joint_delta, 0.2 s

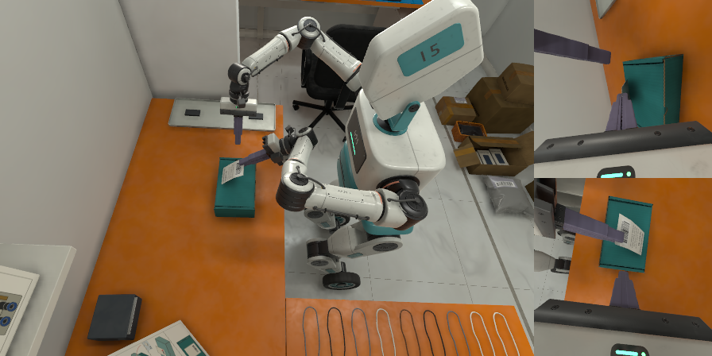R joints 115 34 -117 84 -55 67 -50, 531 -132 911, 3 31 -95, 100 0 3, 0. L joints 100 0 -109 110 -139 96 28, 506 -38 896, 85 5 -53, -53 0 -85, 0. Torso joints 269. Base. Camera 461 603 1793, -4 -54 -84, -100 -1 5

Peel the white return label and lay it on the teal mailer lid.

R500500500500500500500501 L481493479502477500521499 B500500500
